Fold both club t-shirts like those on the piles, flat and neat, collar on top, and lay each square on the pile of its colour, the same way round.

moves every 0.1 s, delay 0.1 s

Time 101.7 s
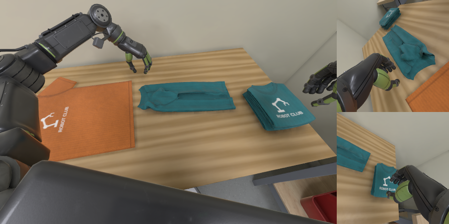C556 R596570314500600500516500599032t515524624i521570625m504571626r488571622l472573609e634545229 L462597371500600500400500499032t515477625i521430626m504430625r487429621l472427609e400556311 E509557

E384495
E383495
E399496
E432497
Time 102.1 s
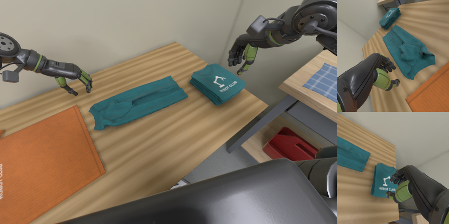C555 R549570348500600500469500595032t515524624i521570625m504571626r488571622l472573609e621545290 L404597338500600500411500454032t515477625i521430626m504430625r487429621l472427609e376557257 E482555

hold
hold
hold
hold
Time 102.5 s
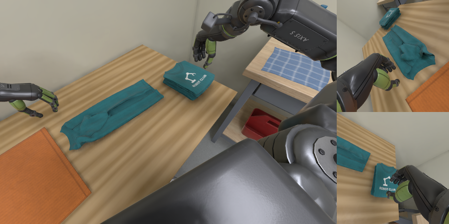C554 R528570355500600500453500588032t515524624i521570625m504571626r488571622l472573609e609546310 L387597320500600500421500439032t515477625i521430626m504430625r487429621l472427609e373557235 E472555

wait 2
L502499497t500498500i500502500m500502500r500502500l500502500
L505500495t500495499
L509502492500499500500t500498500
L512504490
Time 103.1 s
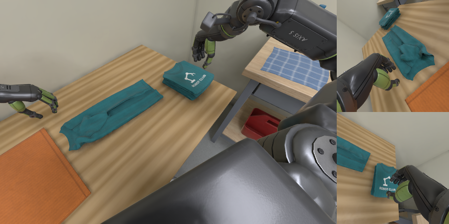C554 R528570355500600500453500588032t515524624i521570625m504571626r488571622l472573609e609546310 L388597319500600500421500439029t515475625i521431626m504431625r487431621l472428609e373557233 E472555

L515506488500498500500
L516508486500498500500
L516510486501498500500
L515511487501498500500
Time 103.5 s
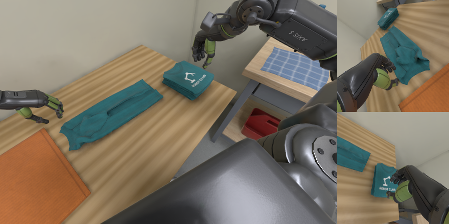C554 R528570355500600500453500588032t515524624i521570625m504571626r488571622l472573609e609546310 L394600314500600500422500437028t515475625i521432626m504432625r487431621l472429609e372558228 E472555

L513512489500498500500
L511513491500498500500
L509514493500498500500
L508515494500498500500
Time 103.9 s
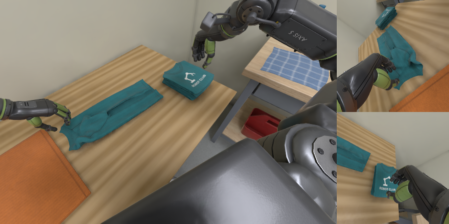C554 R528570355500600500453500588032t515524624i521570625m504571626r488571622l472573609e609546310 L399606310499600500424500435028t515475625i521432626m504432625r487431621l472429609e371560223 E472555

L507516495
L505517496
L503517496e500502498
L502514497e500501499
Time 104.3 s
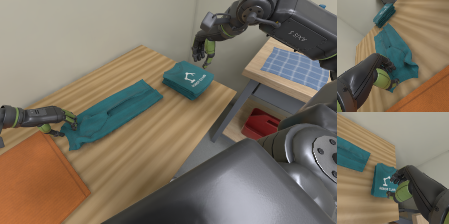C554 R528570355500600500453500588032t515524624i521570625m504571626r488571622l472573609e609546310 L402613308499600500426499433028t515475625i521432626m504432625r487431621l472429609e371563221 E472555

L501509499
L501506499
hold
L500501499m500499500
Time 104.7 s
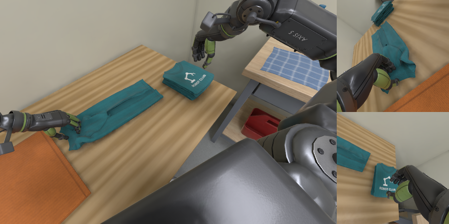C554 R528570355500600500453500588032t515524624i521570625m504571626r488571622l472573609e609546310 L403618308499600500426500433027t515475625i521432625m504432625r487431621l472429609e371564221 E472555

hold
hold
L499502498504500495500
L499503497507500492500
L499502497505500494500i500499500m500498501
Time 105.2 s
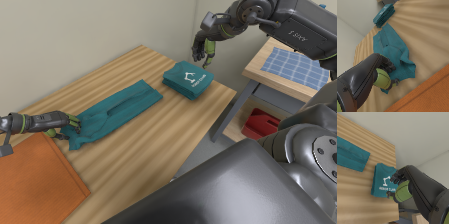C554 R528570355500600500453500588032t515524624i521570625m504571626r488571622l472573609e609546310 L402618308504600504426506433027t515474625i521432625m504432625r487431621l472429609e371565219 E472555

hold
Lm500499500
Lm500501500
Lt500495500i500505500m500506500r500505500l500505500
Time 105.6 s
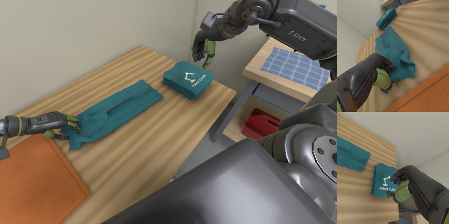C554 R528570355500600500453500588032t515524624i521570625m504571626r488571622l472573609e609546311 L402618308507599507426510434028t515474625i521432625m504431625r487431621l472429609e371566217 E472555

L501503500m500505500
L502503501t500495500i500505500m500506500r500505500l500505500
L503503502t500495500i500505500m500506500r500505500l500505500
L503503502t501496500i500505500r500505500l500505500
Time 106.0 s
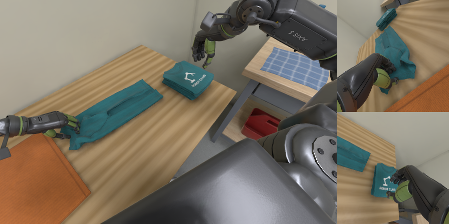C554 R528570355500600500453500588032t515524624i521570625m504571626r488571622l472573609e609546311 L403618308507600507426510434018t514470624i521437625m504437626r487436622l472434609e371566218 E472555

L503503502t501496500i500505500m500506500r500505500l500505500
L503502502t500495500i500505500m500506500r500505500l500505500
L503502502i500505500m500506500r500505500l500505500
L503502501t500495500i500505500m500506500r500505500l500505500
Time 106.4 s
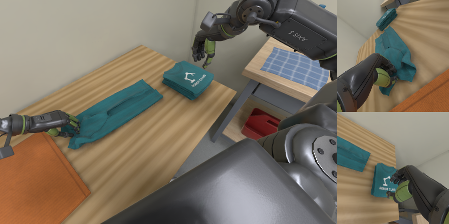C554 R528570355500600500453500588032t515524624i521570625m504571626r488571622l472573609e609546310 L404618309507599507426510434006t515464624i521443625m504444626r487443622l472441609e372566219 E472555

Lt500495500i500505500m500506500r500505500l500505500
Lt500495500i500505500m500506500r500505500l501505500
L500502499t500495500i500505499m500505499r500505500l501505500
Lt500493500i500505499r500505500l501505500
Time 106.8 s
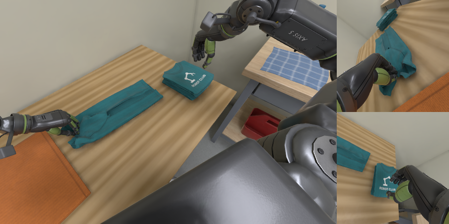C554 R528570355500600500453500588032t515524624i521570625m504571626r488571622l472573609e609546310 L405618310507599507426510434000t515460625i521449626m504450626r487449622l472447609e372566219 E472555

hold
Lt501494498i500503499l500502500
Lt502485495i499509497m501504499
Lt503478491i498513494m501506497
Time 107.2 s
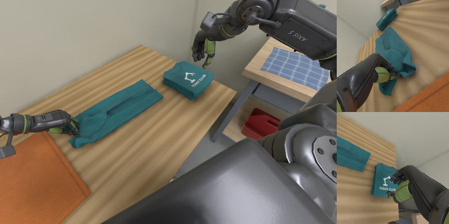C554 R528570355500600500453500588032t515524624i521570625m504571626r488571622l472573609e609546311 L405618310507599507426510434000t514458626i521449626m504452625r487453622l473451609e372566219 E472555

Lt503477491i498514494m501507497
hold
hold
hold
hold
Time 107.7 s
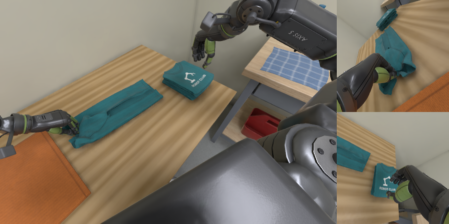C554 R528570355500600500453500588032t515524624i521570625m504571626r488571622l472573609e609546310 L405618310507599507426510434000t514456625i518448626m505453625r487453622l472451609e372566219 E472555

L500499499499500501500
L500495500498500502500
L501489501497500503500
L502483501496500505500
L502481501495500506500
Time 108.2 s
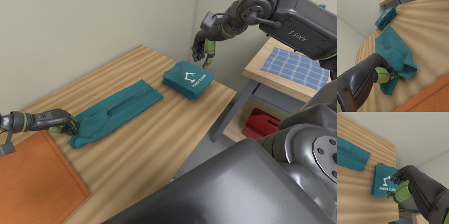C554 R528570355500600500453500588032t515524624i521570625m504571626r488571622l472573609e609546310 L405616310505600505426506433000t514456625i518448626m505453626r487453622l473451609e372565220 E472555

L502481501495500506500
L502481501495500505500
L502482500495500505500
L501486500497500504500t501501500i503501500m499497500r500496500l500496500
